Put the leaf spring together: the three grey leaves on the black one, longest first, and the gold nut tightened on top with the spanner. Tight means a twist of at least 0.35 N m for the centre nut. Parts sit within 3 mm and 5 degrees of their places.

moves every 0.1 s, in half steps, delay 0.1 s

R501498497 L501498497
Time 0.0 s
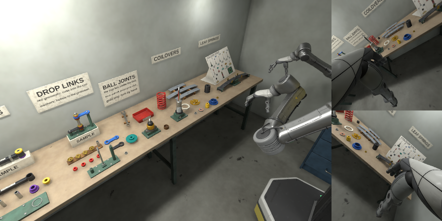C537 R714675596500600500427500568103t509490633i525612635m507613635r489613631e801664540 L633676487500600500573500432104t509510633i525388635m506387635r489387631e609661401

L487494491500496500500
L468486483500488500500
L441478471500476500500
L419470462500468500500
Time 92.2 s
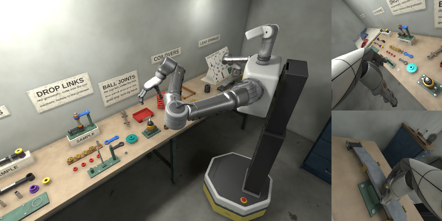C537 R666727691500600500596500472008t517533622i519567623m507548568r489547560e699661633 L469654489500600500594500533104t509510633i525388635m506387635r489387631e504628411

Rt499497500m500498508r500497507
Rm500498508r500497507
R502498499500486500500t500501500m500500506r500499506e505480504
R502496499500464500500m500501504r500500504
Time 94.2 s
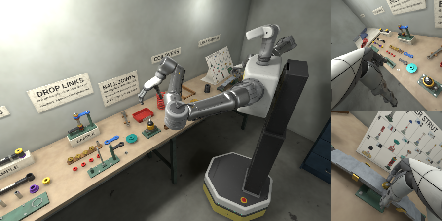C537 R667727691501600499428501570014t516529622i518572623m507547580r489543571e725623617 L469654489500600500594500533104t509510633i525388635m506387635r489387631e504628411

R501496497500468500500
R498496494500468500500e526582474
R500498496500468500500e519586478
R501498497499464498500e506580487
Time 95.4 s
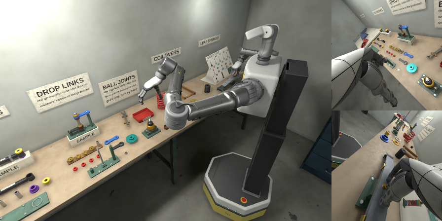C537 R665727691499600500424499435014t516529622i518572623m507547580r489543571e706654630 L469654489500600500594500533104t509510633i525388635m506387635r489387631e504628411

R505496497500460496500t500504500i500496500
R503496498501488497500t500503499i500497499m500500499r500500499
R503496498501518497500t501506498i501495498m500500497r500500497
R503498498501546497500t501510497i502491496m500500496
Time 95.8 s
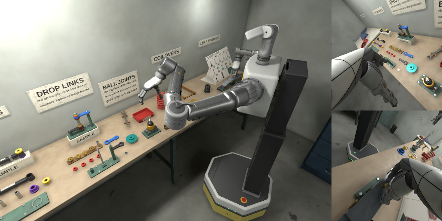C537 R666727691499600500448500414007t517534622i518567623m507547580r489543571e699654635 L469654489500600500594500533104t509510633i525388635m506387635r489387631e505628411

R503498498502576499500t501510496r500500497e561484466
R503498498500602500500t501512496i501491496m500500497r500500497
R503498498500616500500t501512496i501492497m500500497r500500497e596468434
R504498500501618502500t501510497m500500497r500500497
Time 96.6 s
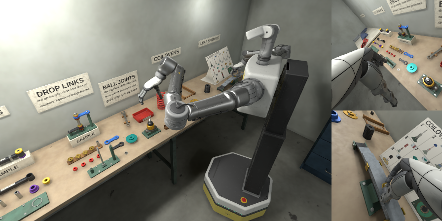C537 R666727691502600499404502528003t518537621i519565623m507547572r489544564e725639617 L469654488500600500594500533104t509510633i525388635m506387635r489387631e505628411

R502500499502536503500t500509497i502490495m500501497e484428515
R504498500501530502500t500509497i502490496r500501499e470422524
R506500498502530499500t501509497r500501499e479448516
R503500498500528500500t500509497e507500493
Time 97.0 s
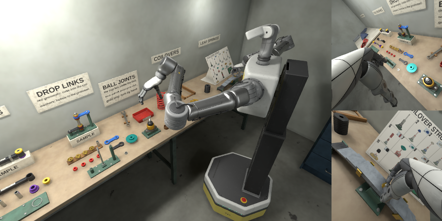C537 R666727691500600499418500557003t518537621i519565623m507548568r489545561e723623619 L469654488500600500594500533104t509510633i525388635m506387635r489387631e504628411

R501500494501528502500t500509497
R502500496501530502500t500509497
R502500496500548500500t500509497
R502500496500576500500t500509497
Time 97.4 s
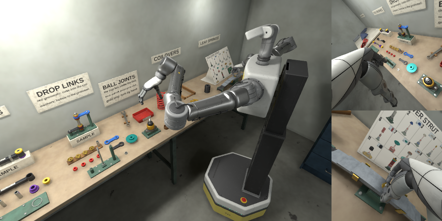C537 R666727691500600499431501572003t518537621i519565623m507548568r489546560e728629614 L469654488500600500594500533104t509510633i525388635m506387635r489387631e504628411

R502502496503600501500t500509497
R502502496503612501500t500509497
R502502496502616499500t500509497
R501502497502618499500t500509497
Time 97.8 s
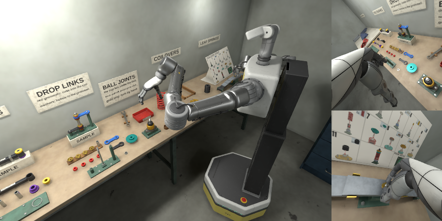C537 R666727691499600499488501599003t518537621i519565623m507548568r489546560e731662603 L469654488500600500594500533104t509510633i525388635m506387635r489387631e504628411

R501502497499618498500t500509497i501490495e419574547
R501500497499618498500t500509497e407558559
R501500497498612497500t500509498
R501500497498600497500t501510497i502491496e403550548
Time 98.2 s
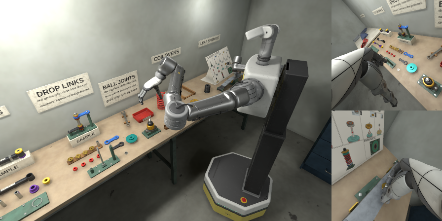C537 R666727691498600500566501575004t517536621i519564622m507548568r489546560e716679610 L469654488500600500594500533104t509510633i525388635m506387635r489387631e504628411

R499500498499590498500t500509498i501492497e444470569
R501500497499578498500t500504499i500496499e479404582
R503500498499568498500t500499500i500499500e485396574
R503500498497546499500i500500499e484434546
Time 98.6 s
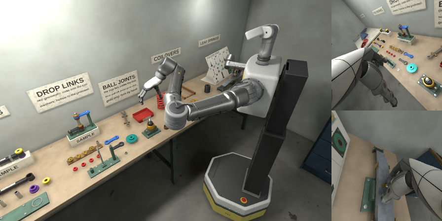C537 R666727691499600501598501520004t517536622i519564622m507548568r489546560e704675623 L469654488500600500594500533104t509510633i525388635m506387635r489387631e504628411

R503498498497520499500t500499500i500501500
Ri500501500
R502498496t500499500i500502500
R501498497500500500500t499496500i499505500
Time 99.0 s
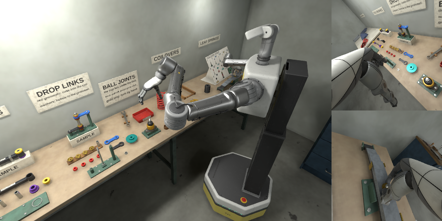C537 R666727691500600500600500500007t517533622i519565622m507548568r489546560e702667628 L469654489500600500594500533104t509510633i525388635m506387635r489387631e504628411

Ri499504500
hold
R501484497t500499500i500502501m500499505r500498505e502486506
R501466497m500498508r500497507e506466510
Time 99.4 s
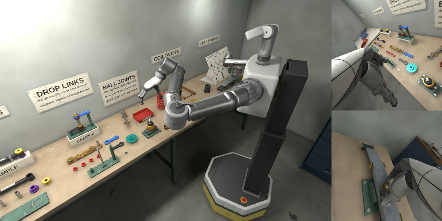C537 R666727691500600500600500500013t516530622i518570622m507548568r489546560e702667628 L469654488500600500594500533104t509510633i525388635m506387635r489387631e504628411

R501448497i500502501m500499509r500498509e508446516
R501436497m500500507r500499506e510438515
R502422499r500500504e510428515
R502412499m500500503r500500502e507400519
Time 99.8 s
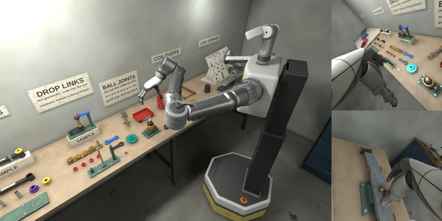C537 R666718691500600500600500500013t516529622i518571623m507547577r489543569e705657631 L469654488500600500594500533104t509510633i525388635m506387635r489387631e504628411

R502410499e505388516
R501412497r500500501e499390513
R501428497e495406508 Le501500502
R501448497e495430503
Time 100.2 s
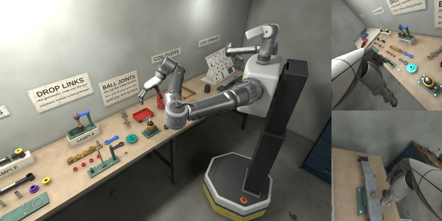C537 R666701691500600501600500500013t516529622i518572624m507547580r489543571e706636633 L469654489500600500594500533104t509510633i525388635m506387635r489387631e505627411

R501470497e494456502
hold
R501496497
hold
